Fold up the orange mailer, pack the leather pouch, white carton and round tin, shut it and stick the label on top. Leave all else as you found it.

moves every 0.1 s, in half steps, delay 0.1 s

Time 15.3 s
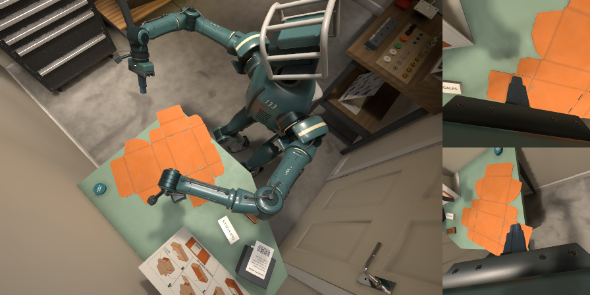C570 R431703380497583445429538560000e477682468 L472723281500600500456500590000e545664264

R499530440517510477500
R497532442518508484500
R498530446519506490500e476486431 Le502500500
R497528450520506492500e482482434
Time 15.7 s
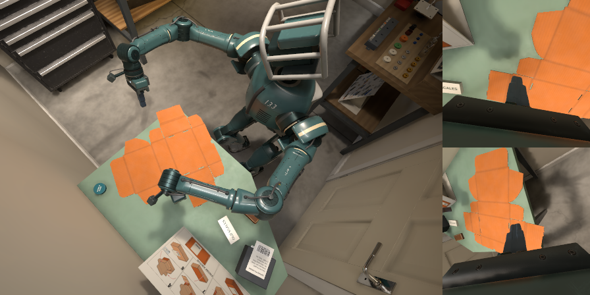C570 R431709368508589455441541570000e469682453 L472723281500600500456500590000e545664264

R498524452520506494500e487482438
R500524455519506496500
R501522459519506498500
R502516464518506500500
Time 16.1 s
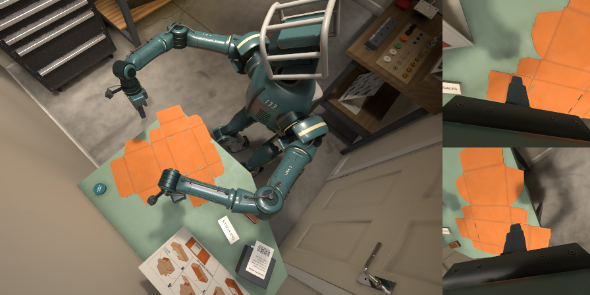C570 R431715358510594468446532577000e466678439 L472723281500600500456500590000e545663264

R502514466518506500500e499480442
R501512469516506502500
R500508471516506504500
R501506476514506503500
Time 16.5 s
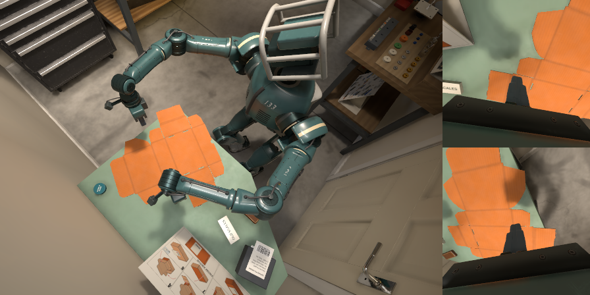C570 R431717351509598480449522583000e465675427 L472723281500600500456500590000e545664264

R503506476514506503500
R502506480513506505500
R502504480511504505500e506484464
R502502484509504504500
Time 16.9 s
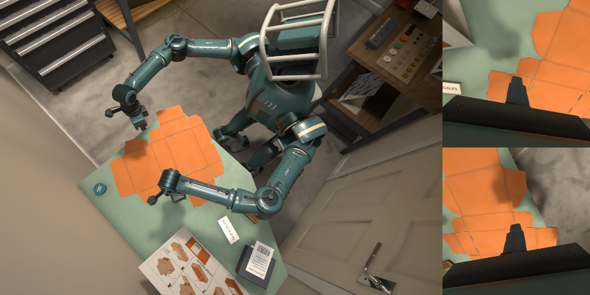C570 R431719346505599489452512587000e466674418 L472723281500600500456500590000e545664264

R501500486509504504500
R501502488509504504500
R501500488507504504500
R500498490505504503500
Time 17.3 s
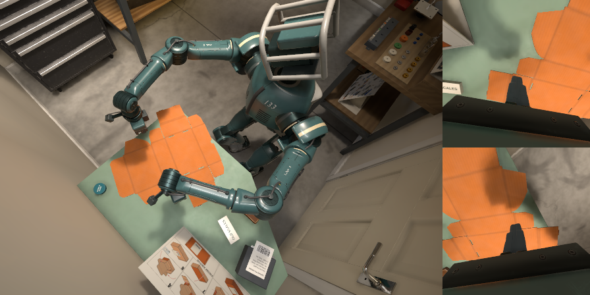C570 R432719344503600496454505589000e467671411 L472723281500600500456500590000e545664264

R500498492505502503500
R499498494505502503500
R501500496
R500500498
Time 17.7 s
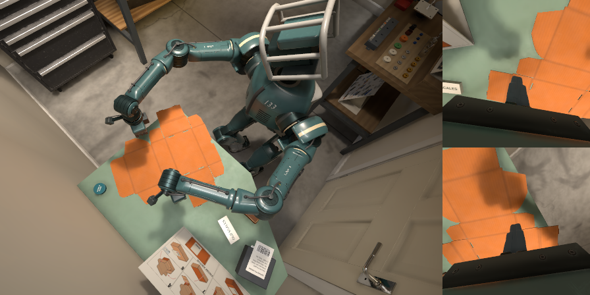C570 R432718342500600500456501590000e468670408 L472723281500600500456500590000e545664264

R500500498
R500500498
hold
hold
R536520502e494502527 L502544492500502502500
